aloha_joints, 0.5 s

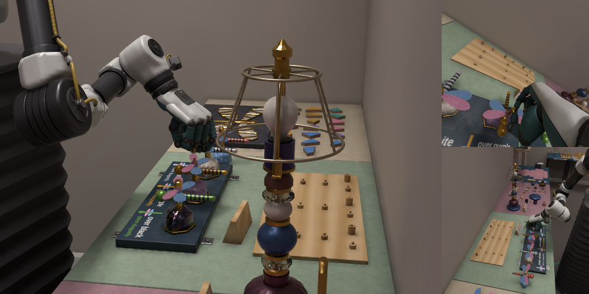R joints -30 23 128 -17 -103 97, 205 -402 116, 0 0 -100, 0 -100 0, 2, tips 18 34 106, 19 57 108, 7 45 63, -10 42 56, -22 42 51. Torso joints 418. Base. Camera -899 -967 526, 87 40 -30, 41 -91 0
[-0.518, 0.402, 2.242, -0.295, -1.803, 1.701, 0.02, 0.018, 0.034, 0.106, 0.019, 0.057, 0.108, 0.007, 0.045, 0.063, -0.010, 0.042, 0.056, -0.022, 0.042, 0.051, 0.418, 0.000, 0.000, 0.000]

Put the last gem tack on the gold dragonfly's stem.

[-0.524, 0.366, 2.191, -0.333, -1.739, 1.701, 0.00, 0.018, 0.037, 0.104, 0.020, 0.052, 0.106, 0.007, 0.045, 0.063, -0.010, 0.042, 0.056, -0.021, 0.042, 0.051, 0.418, 0.000, 0.000, 0.000]
